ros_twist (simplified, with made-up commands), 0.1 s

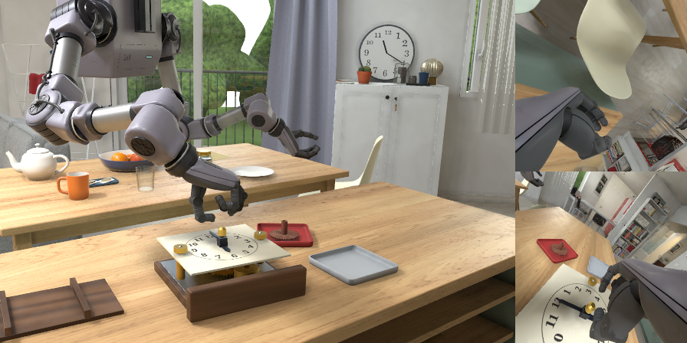R 548 -501 981, 12 11 -99, 78 61 16, 15, tips 15 26 108, 23 67 110, 5 44 74, -11 40 66, -27 38 59. L 558 308 998, 84 55 4, -3 -2 100, 17, tips 15 -31 124, 22 -62 125, 5 -63 125, -12 -63 121, -32 -64 109. Base. Camera 891 -1374 1301, -29 93 -23, 95 31 2

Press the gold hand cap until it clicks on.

right_twist: {linear: {x: -0.006, y: -0.002, z: 0.025}, angular: {x: 0.34, y: -0.26, z: 0.00}}
right_gripper: {position: 0.015}
right_thumb: {thumb_x: 0.000, thumb_y: 0.000, thumb_z: 0.000}
right_index: {index_x: 0.000, index_y: 0.000, index_z: 0.000}
right_middle: {middle_x: 0.000, middle_y: 0.000, middle_z: 0.000}
right_ring: {ring_x: 0.000, ring_y: 0.000, ring_z: 0.000}
right_little: {little_x: 0.000, little_y: 0.000, little_z: 0.000}
left_twist: {linear: {x: 0.000, y: 0.000, z: 0.000}, angular: {x: 0.00, y: 0.00, z: 0.00}}
left_gripper: {position: 0.016}
left_thumb: {thumb_x: 0.000, thumb_y: 0.000, thumb_z: 0.000}
left_index: {index_x: 0.000, index_y: 0.000, index_z: 0.000}
left_middle: {middle_x: 0.000, middle_y: 0.000, middle_z: 0.000}
left_ring: {ring_x: 0.000, ring_y: 0.000, ring_z: 0.000}
left_little: {little_x: 0.000, little_y: 0.000, little_z: 0.000}
cmd_vel: {linear: {x: 0.000, y: 0.000}, angular: {z: 0.00}}
